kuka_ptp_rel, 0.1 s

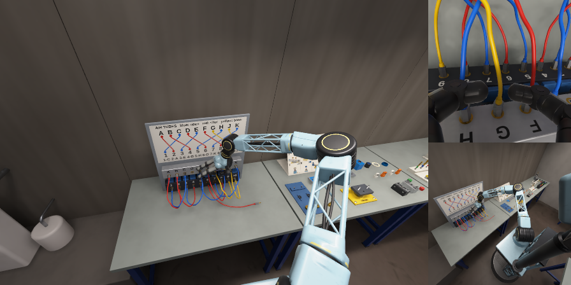R joints 45 71 71 100 -67 54 -48, 777 56 207, 11 25 -96, -7 97 25, 23, tips 0 -26 158, 30 124 157, 0 20 160, -30 125 157. Torso joints 686. Base. Head -9 36. Camera 28 190 1004, 80 -12 -58, -15 -99 0

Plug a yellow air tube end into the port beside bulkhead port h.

PTP_REL {A1 2.20, A2 -2.48, A3 0.22, A4 2.94, A5 -0.11, A6 -0.35, A7 5.24}
GRIP(24.1)
SET_thumb({thumb_x 0.0, thumb_y 2.8, thumb_z -0.1})
